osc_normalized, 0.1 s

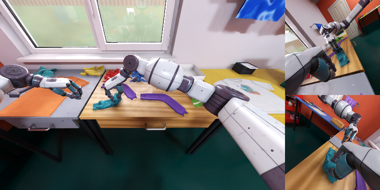R 699 175 804, -2 7 -100, -17 98 8, 5, tips 21 41 154, 30 66 155, 6 66 155. L 691 401 826, 12 -34 -93, -29 88 -36, 0, tips 19 -52 152, 30 -65 155, 6 -65 154. Base. Head 0 42. Camera 265 0 1223, 74 0 -67, 0 -100 0

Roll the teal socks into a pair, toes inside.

[-0.005, 0.009, 0.019, -0.042, -0.014, 0.000, 1.00, 0.000, 0.000, 0.000, 0.000, 0.000, 0.000, 0.000, 0.000, 0.000, 0.000, 0.000, 0.000, 0.000, 0.000, 0.000, 1.00, 0.000, 0.000, 0.000, 0.000, 0.000, 0.000, 0.000, 0.000, 0.000, 0.000, 0.000, 0.000, 0.000, 0.000]
